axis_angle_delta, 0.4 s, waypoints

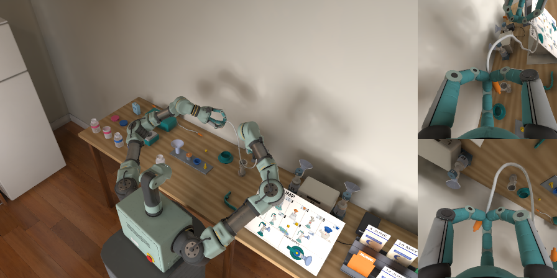R 611 -84 391, 53 5 -85, -9 100 1, 0, tips 0 -13 131, 5 3 135, -5 2 135. L 620 137 432, 54 -76 -36, -83 -56 -7, 0, tips 0 13 132, 6 -2 134, -4 -3 134. Base. Camera -398 -664 1468, 56 50 -67, 68 -74 1

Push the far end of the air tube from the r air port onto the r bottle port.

right position: 0.0 -0.1 0.0; gripper: 0.6; thumb: 0.0 1.2 -0.8; index: -1.8 -1.1 -1.9; middle: 1.9 -1.1 -1.9
left position: 0.0 -0.1 0.0; gripper: 0.6; thumb: 0.0 -1.2 -0.8; index: -2.0 0.9 -1.7; middle: 1.8 1.1 -1.8
base: 0.4 -1.7 0.2
